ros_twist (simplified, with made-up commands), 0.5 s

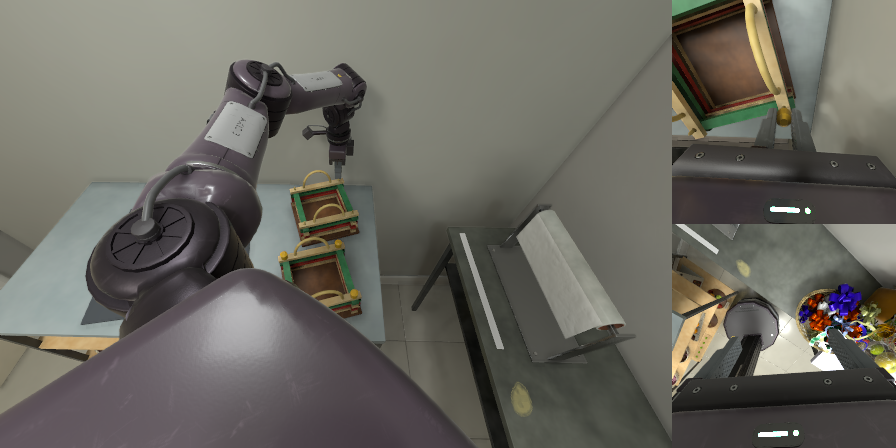R 380 -342 415, 0 0 -100, 0 -100 0, 110. L 530 559 123, 0 0 -100, 69 72 0, 17. Base. Head 50 52. Camera 104 59 696, 39 47 -79, 77 -64 0

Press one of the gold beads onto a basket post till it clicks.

right_twist: {linear: {x: 0.000, y: 0.000, z: 0.000}, angular: {x: 0.00, y: 0.00, z: 0.00}}
right_gripper: {position: 0.110}
left_twist: {linear: {x: 0.002, y: -0.005, z: -0.023}, angular: {x: 0.00, y: 0.00, z: 0.00}}
left_gripper: {position: 0.000}
cmd_vel: {linear: {x: 0.000, y: 0.000}, angular: {z: 0.000}}
head: {pan: 0.00, tilt: 0.00}
